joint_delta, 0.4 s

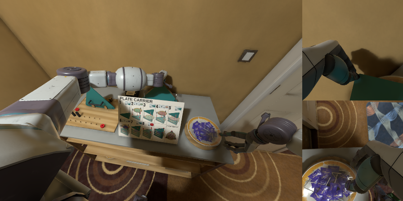R joints 74 72 -87 121 74 -69 162, 523 -287 112, 27 65 -71, -26 -66 -70, 48, tips 21 24 153, 30 92 155, 6 93 155. L joints 82 45 -90 96 10 -61 78, 850 221 185, 43 18 -88, -90 -1 -44, 0, tips 21 -47 154, 25 -66 155, 9 -54 93. Torso joints 557. Base. Head 22 46. Camera 119 30 708, 65 26 -72, 37 -93 0

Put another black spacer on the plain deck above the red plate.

R500500500500500500501499t500500500m500500500 L510512481509491543443515t500515500i498479499m500500500 B500500500
